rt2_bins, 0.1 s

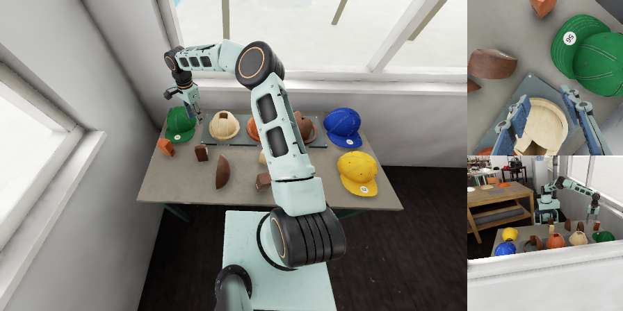R 563 355 166, 0 0 -100, 63 78 0, 56. Base. Camera -11 137 731, 53 2 -85, 4 -100 0

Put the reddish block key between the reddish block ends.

0 114 146 127 128 128 94 151 128 128 128
